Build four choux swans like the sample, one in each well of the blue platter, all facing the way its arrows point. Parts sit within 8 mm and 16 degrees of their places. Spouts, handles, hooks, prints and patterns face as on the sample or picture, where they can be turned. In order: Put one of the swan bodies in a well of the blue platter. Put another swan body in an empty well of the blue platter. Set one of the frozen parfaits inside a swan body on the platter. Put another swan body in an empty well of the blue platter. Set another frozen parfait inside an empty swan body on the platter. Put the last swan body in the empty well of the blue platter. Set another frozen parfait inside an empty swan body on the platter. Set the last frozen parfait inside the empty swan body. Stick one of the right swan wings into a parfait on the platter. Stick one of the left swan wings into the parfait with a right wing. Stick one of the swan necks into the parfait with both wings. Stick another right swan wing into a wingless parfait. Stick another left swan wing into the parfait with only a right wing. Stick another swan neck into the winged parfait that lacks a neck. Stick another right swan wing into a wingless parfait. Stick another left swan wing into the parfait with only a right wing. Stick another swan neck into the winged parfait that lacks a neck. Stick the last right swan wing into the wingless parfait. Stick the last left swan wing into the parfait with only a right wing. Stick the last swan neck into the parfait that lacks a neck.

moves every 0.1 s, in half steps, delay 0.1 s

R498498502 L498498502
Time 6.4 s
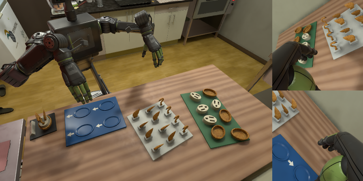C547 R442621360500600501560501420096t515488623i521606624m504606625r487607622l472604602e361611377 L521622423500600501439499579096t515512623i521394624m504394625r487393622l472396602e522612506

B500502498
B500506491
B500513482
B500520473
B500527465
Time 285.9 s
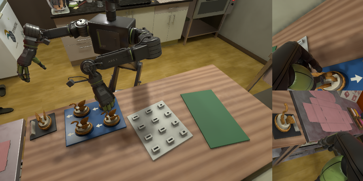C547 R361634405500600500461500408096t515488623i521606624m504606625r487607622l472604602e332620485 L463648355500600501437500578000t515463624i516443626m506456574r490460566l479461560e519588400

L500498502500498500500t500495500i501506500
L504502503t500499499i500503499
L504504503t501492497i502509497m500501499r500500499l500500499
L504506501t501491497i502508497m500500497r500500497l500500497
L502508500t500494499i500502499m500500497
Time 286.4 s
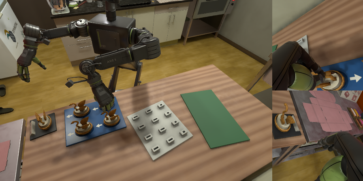C547 R361634405500600500461500408096t515488623i521606624m504606625r487607622l472604602e332620485 L462648355501600501436500577000t515461624i517451625m506456573r490460565l479461559e518588400

L502508500i499500500l500499498
L504506501t500495499i499499500l500499500
L508508501t500496499i500498500m500500501r500500501l500500501
L508508501t500496499m500500502r500500502l500500502
L508508501t500497499i500498500m500500502
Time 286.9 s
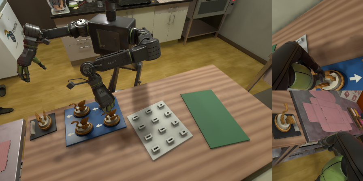C547 R361634405500600500461500408096t515488623i521606624m504606625r487607622l472604602e332620485 L463651355501600501436500577000t515461625i517450625m506456571r491460564l479461557e518589400

L508508499m500500502r500500502
L506508501l500500501
L504508503
L502510502t500496499
L502512500
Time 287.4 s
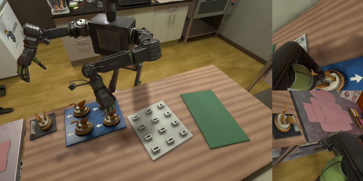C547 R361634405500600500461500408096t515488623i521606624m504606625r487607622l472604602e332620485 L464653354500600501436500577000t514462625i517451625m506456574r491460566l478461559e519590400

L502514500
L504514503
L504514503t500496499
Li500496501
Lt501492497i501501499m500500499r500500499l501500499
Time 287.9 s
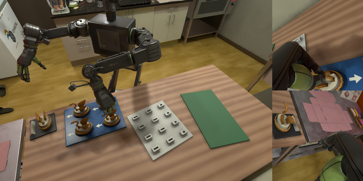C547 R361634405500600500461500408096t515488623i521606624m504606625r487607622l472604602e332620485 L464654354500600500436500577000t514462625i517452625m506456574r491460566l478461559e519591399

Lt501496499i500495501m500500498r499500498
Lt501492497i501501499l500500498
Lt501488496i501504498m500500498r500499498
Lt500492498i499498500m500500499r500500499
L504498503t501495499i499495501m500501500
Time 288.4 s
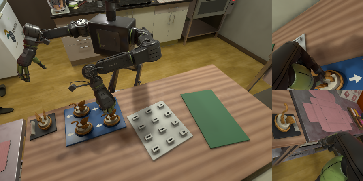C547 R361634405500600500461500408096t515488623i521606624m504606625r487607622l472604602e332620485 L464654354500600500436500577000t514463625i519454624m506456571r490459563l478461557e519591399

L504480503t501504500i498486503m500500502r500500501l501500501
L504456503500508500500t501515500i497478503m500500503r500500502l500500502
L503434507500520500500t501518499i498477501r500500502l500500502e518464513
L502424513500532500500i498480500e529460518
L501422518500542500500i499487498r500500501e539466519
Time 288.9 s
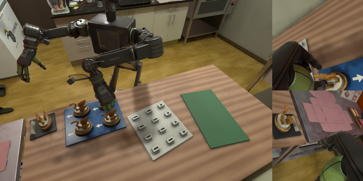C547 R361634405500600500461500408096t515488623i521606624m504606625r487607622l472604602e332620485 L464644355501600501445499583018t515477625i516433628m506456574r490460565l478461559e521587401

L497424526500550500500t500502500i500496498e547474521
L496428534500556502500e551476524
L496432544500560502500i500501499
L494436554500562500500
L493444562500562500500
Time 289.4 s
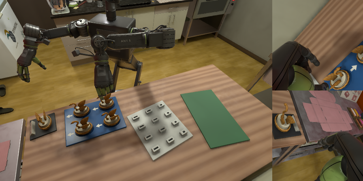C547 R361634405500600500461500408096t515488623i521606624m504606625r487607622l472604602e332620485 L463625364500600501492499600025t515481624i515426625m506456574r490460566l478461559e534579407

L492452568500562500500
L492462568500558500500e539500519
L490470565502552502500e534500516
L490476563502546502500
L494480556500538500500
